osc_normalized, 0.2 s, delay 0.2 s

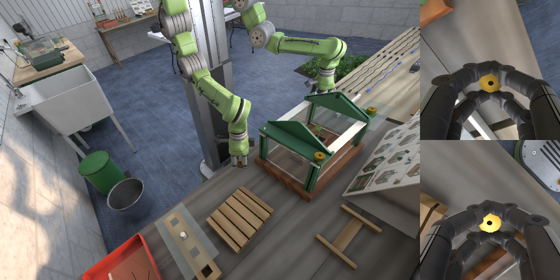R 387 -254 68, 0 0 -100, -65 76 0, 0, tips 20 -3 146, 18 4 146, -18 3 145, -18 -3 146. L 388 271 65, 0 0 -100, -87 49 0, 0, tips 19 4 146, 18 -3 146, -18 -2 146, -18 3 146. Base. Camera 751 -569 661, -64 36 -68, 61 77 -17

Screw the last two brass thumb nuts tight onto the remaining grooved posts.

[0.107, 0.041, 0.292, 0.000, -0.006, 0.498, 1.00, 0.000, 0.000, 0.000, 0.000, 0.000, 0.000, 0.000, 0.000, 0.000, 0.000, 0.000, 0.000, 0.179, -0.031, 0.253, 0.002, 0.001, 0.394, 1.00, 0.000, 0.000, 0.000, 0.000, 0.000, 0.000, 0.000, 0.000, 0.000, 0.000, 0.000, 0.000, 0.000, 0.000, 0.000]
